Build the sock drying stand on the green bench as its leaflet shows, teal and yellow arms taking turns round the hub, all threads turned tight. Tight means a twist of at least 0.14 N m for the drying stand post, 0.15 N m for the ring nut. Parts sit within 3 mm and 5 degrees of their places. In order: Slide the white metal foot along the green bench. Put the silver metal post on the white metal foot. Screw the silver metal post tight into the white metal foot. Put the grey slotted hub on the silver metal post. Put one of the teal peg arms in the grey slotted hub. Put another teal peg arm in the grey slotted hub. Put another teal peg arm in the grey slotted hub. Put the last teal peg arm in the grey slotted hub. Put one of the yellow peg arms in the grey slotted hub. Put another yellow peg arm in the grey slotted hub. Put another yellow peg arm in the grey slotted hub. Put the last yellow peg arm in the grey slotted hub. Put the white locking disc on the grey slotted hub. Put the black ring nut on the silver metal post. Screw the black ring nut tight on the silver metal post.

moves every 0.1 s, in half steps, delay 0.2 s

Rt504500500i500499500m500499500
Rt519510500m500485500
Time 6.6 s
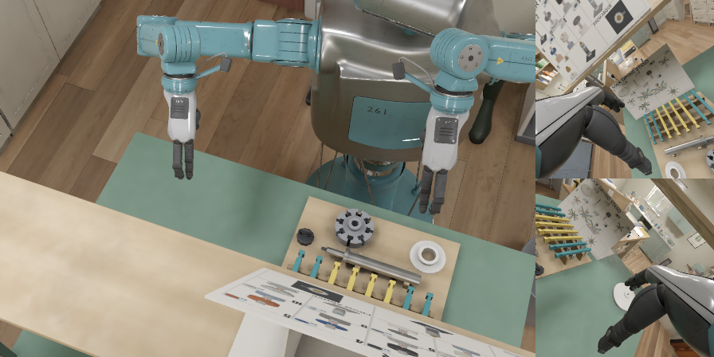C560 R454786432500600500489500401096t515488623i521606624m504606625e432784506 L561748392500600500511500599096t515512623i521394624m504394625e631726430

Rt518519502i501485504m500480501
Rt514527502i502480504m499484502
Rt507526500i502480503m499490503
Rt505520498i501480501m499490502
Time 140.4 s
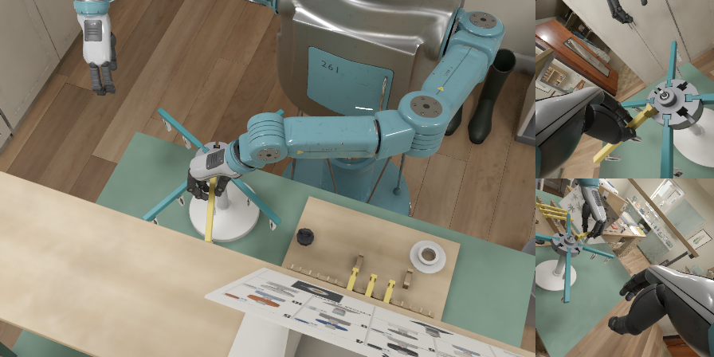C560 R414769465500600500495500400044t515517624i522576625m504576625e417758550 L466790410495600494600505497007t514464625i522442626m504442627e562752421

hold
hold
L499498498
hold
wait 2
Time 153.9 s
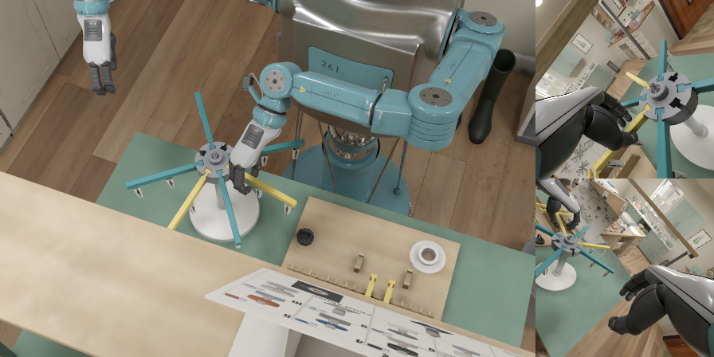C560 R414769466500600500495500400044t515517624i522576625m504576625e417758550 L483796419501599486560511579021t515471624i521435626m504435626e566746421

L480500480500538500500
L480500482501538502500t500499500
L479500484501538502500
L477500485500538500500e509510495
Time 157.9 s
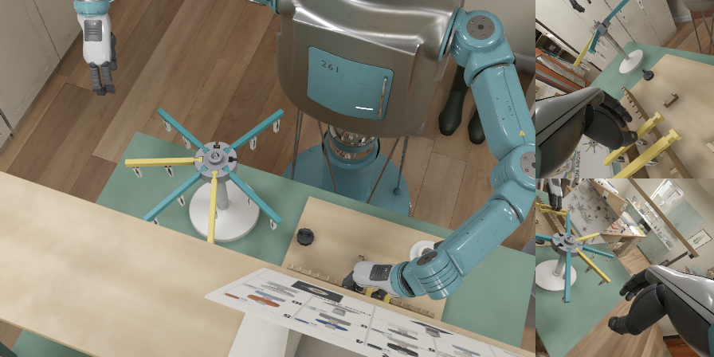C560 R414769465500600500495500400044t515517624i522576625m504576625e417758550 L543827370498600496593501464019t515470625i521436626m504436625e614780411

hold
hold
L500510500
L500518500497500499500
L500522500
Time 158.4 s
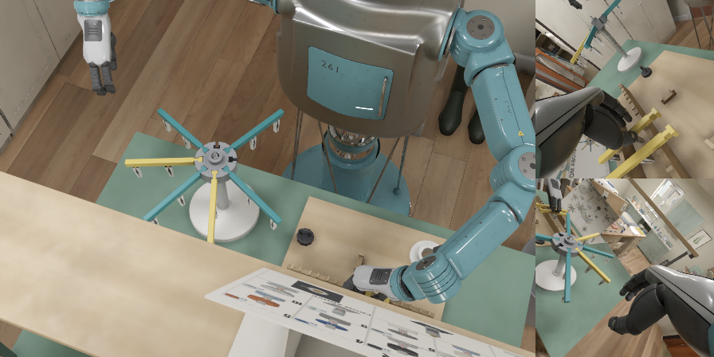C560 R414769465500600500495500400044t515517624i522576625m504576625e417758550 L543829370498600496594500465019t515470625i521436626m504436625e614780411

L500518500
hold
L500504500
hold
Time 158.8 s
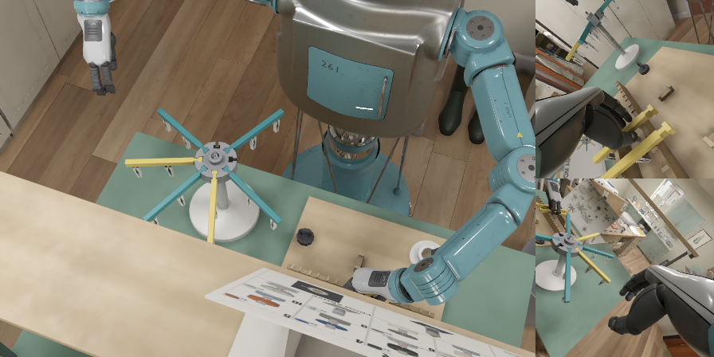C560 R414769465500600500495500400044t515517624i522576625m504576625e417758550 L543833370498600494594499465019t515470625i521436626m504436625e614782411

L500500500
Lt501493500i500505500m500505500
hold
Lt500492500m500505501
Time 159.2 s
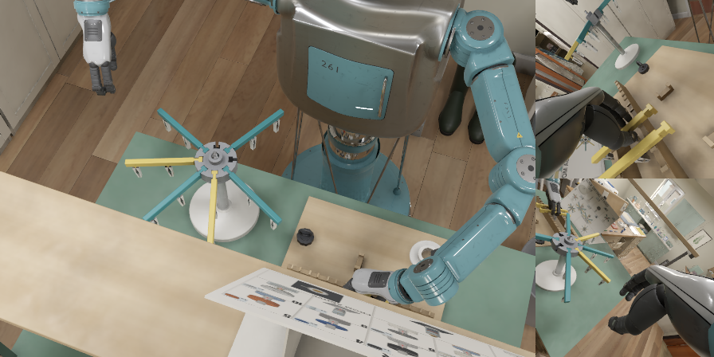C560 R414769465500600500495500400044t515517624i522576625m504576625e417758550 L543833370498600494594499465018t515470625i521436626m504436625e614782411

Lt500495500i500505500m500505500
Lt500490498m500505500
Lt500487497m500505500
Lt500484495i500507498m500506499
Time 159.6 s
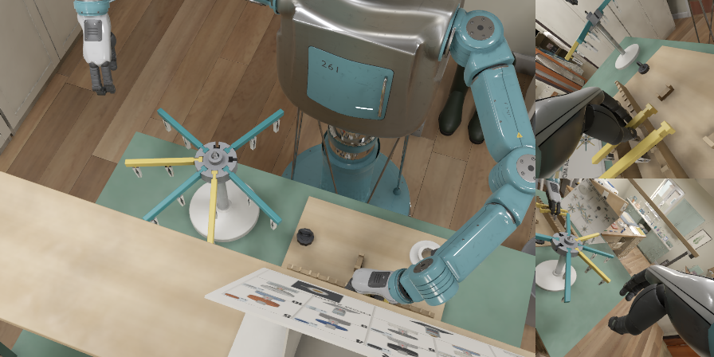C560 R414769465500600500495500400044t515517624i522576625m504576625e417758550 L543833370498600494594500465009t516465625i521441627m504441627e614782411

hold
Lt499486496
Lt498486496m500507498
hold
